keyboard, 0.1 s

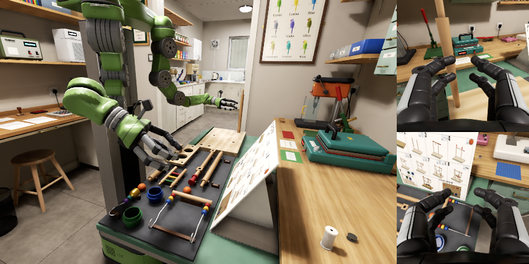R -64 216 426, 82 58 -3, -4 0 -100, 39, tips 18 -28 147, 18 27 146, -18 28 146, -18 -27 146. L 262 236 1263, 79 9 -60, -61 8 -79, 26, tips 19 21 147, 18 -21 146, -18 -21 146, -18 21 146. Base. Camera 462, 1 33 94, 100 -3 0

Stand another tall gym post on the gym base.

R> x1 L> a4 f4 s14 i3 e3 j1 z2
